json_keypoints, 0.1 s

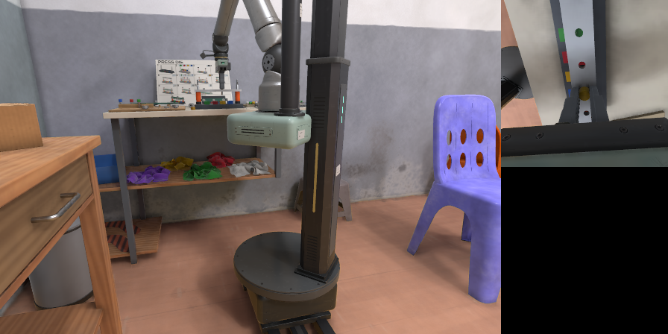R 475 -248 906, 0 0 -100, 71 -71 0, 14. Base. Camera -402 906 876, 51 -82 -26, -85 -52 -1
{"arm": {"points": [474.8, -247.6, 1026.2, 463.5, -235.7, 906.2, 487.3, -259.4, 906.3]}, "base": [0.0, 0.0, 0.000]}

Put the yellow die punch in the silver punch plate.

{"arm": {"points": [474.9, -247.6, 1026.1, 458.9, -231.1, 906.1, 491.9, -264.0, 906.2]}, "base": [0.0, 0.0, 0.001]}
